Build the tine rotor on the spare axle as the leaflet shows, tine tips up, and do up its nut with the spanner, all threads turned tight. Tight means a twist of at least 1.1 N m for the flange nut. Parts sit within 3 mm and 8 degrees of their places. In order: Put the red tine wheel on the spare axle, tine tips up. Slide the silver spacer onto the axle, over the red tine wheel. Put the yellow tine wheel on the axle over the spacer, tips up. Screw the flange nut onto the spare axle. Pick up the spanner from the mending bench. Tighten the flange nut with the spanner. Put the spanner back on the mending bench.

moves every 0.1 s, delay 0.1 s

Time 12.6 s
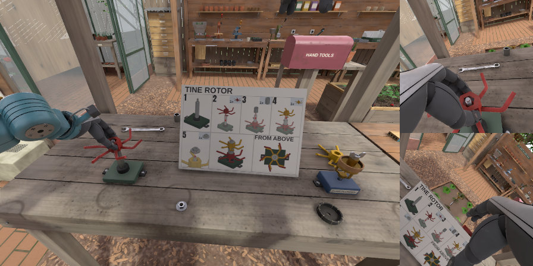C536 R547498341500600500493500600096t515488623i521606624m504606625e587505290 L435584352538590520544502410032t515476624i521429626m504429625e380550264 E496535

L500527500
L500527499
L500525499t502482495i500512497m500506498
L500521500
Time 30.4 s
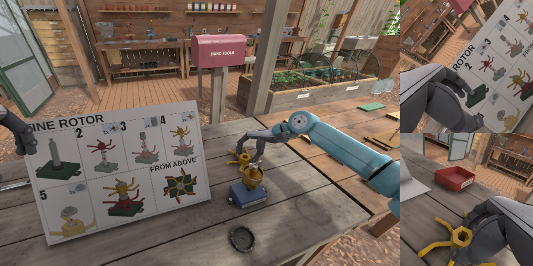C536 R545610365464591479449500586043t515519624i521577625m504578625e603570289 L424552300500600500507500400049t515485624i521422625m504421625e370534238 E496535

Rt500497500i500501500m500499500
Ri500501500
R501500500
Rt500503500i500497500m500498500
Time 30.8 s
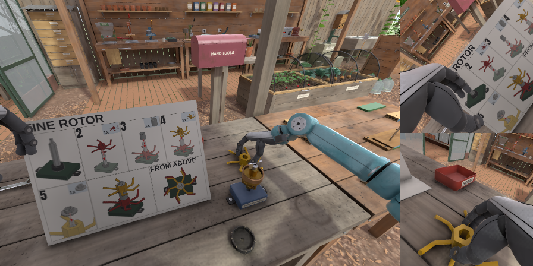C536 R545611365464591479449500586045t515517624i521577625m504577625e603570289 L424552300500600500507500400049t515485624i521422625m504421625e370534238 E496535

Rt500505500i500495500m500496500
Rm500496500
Rt500504500i500495500m500496500
Rt500504500i500495500m500496500
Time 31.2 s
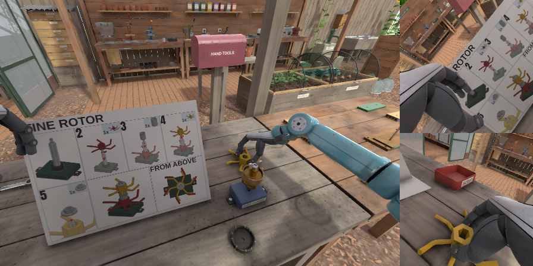C536 R545611365464591479449500586035t516522624i521572625m504572625e603570289 L424552300500600500507500400049t515485624i521422625m504421625e370534238 E496535

Ri500501500m500501500
Rt500506499i500496499m500499500
Rt501520495i500487497m500494498
Rt503531489i499478493m500489496
Rt503531489
R500499500i499479494m500489497
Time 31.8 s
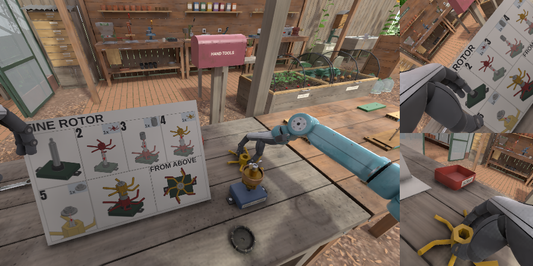C536 R545611365464591479449500586031t515525624i521570625m504571624e603570289 L424552300500600500507500400049t515485624i521422625m504421625e370534238 E496535

R500493500t503529490i500480494
R500487500t503526492i500481495m500490498
R499477501t502523493i499483496m500492498
R499468502t502520494i499486496m500493498e502484504
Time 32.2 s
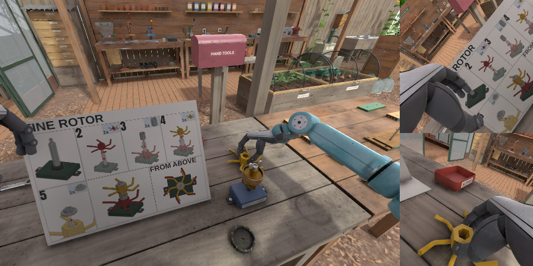C536 R545608365464591479450500586031t515524624i522570625m504571625e604568290 L424552300500600500507500400049t515485624i521422625m504421625e370534238 E496535

R499457503t502517496i499488497m501494498e501478506
R499448503t501514497i500490498m501495499e499475508
R499441502t501513497i500491498e497473509
R499437499t501513497m500496499e497472508
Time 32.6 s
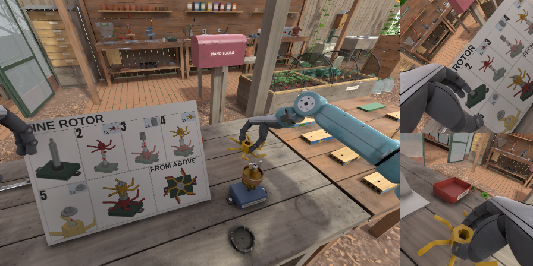C536 R544589366464591479450500586032t515523624i521570625m504571625e604559293 L424552301500600500507500400049t515485624i521422625m504421625e370534238 E496535

R498436493t502512497i500492498e499472505
R498439485t502513497e503473501
R499447471t502514497i500491498m500495498e513479493
R499456460t502516496i499489497e520485486
